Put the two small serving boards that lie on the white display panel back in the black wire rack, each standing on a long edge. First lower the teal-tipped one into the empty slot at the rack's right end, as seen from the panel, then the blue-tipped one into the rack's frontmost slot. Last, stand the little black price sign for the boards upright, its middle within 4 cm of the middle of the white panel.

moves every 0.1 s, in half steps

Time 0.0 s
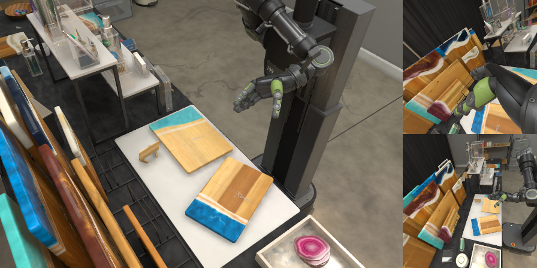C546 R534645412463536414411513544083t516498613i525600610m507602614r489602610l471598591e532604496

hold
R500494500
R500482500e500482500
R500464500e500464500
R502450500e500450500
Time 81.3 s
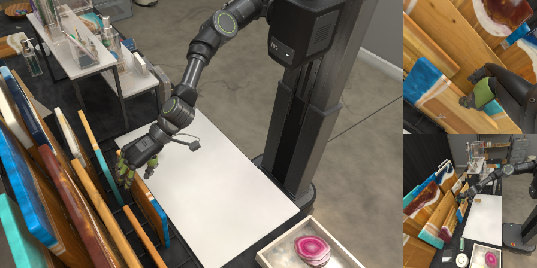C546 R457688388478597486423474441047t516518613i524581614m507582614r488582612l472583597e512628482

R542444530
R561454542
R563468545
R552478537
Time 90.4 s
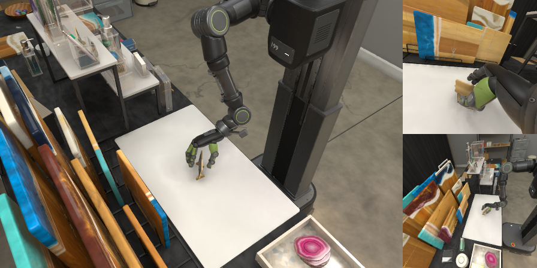C546 R500726432486585449402482496046t516518613i525581614m506581614r488582612l472580598e507628487

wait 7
R502498500
R504490501
R506476501
R508458501
R510440503
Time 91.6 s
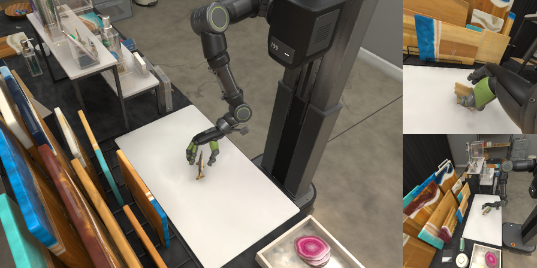C546 R500722432486585449402482496047t516518613i525581614m506582614r488582612l472580598e506624488

R513422510
R512406516
R511400524
R510400528
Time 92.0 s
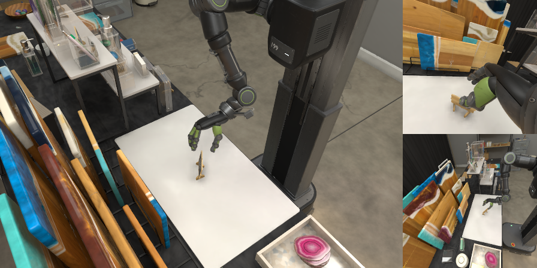C546 R502708434486585449402482496047t516518613i525581614m506582614r488582612l472580598e505610493

R509422523
R506444515
R503472506
hold
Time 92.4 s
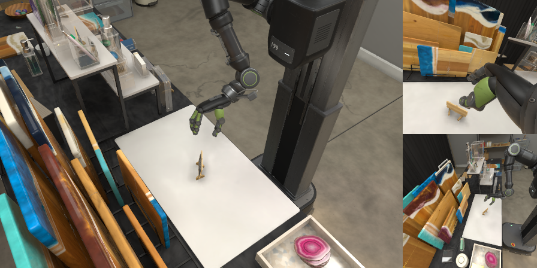C546 R503693439486585449402482496047t516518613i525581614m506582614r488582612l472580598e505600500

hold
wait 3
R500500500
R500502498
hold
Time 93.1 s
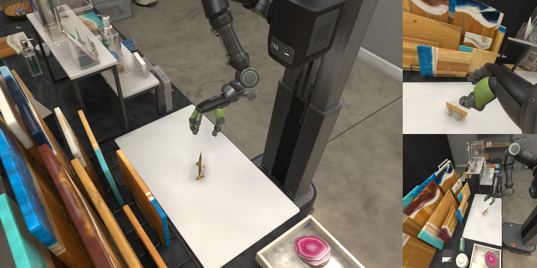C546 R503693438486585449402482496047t516518613i525581614m506582614r488582612l472580598e505600500

hold
R502498500
hold
hold
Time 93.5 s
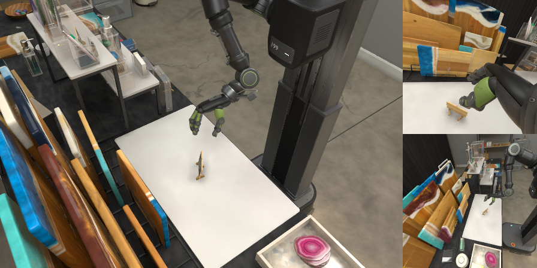C546 R503694438486585449402482496047t516518613i525581614m506582614r488582612l472580598e505601500

hold
hold
hold
hold
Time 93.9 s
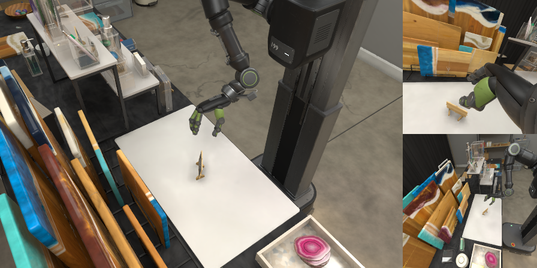C546 R503693438486585449402482496047t516518613i525581614m506582614r488582612l472580598e505601500

done
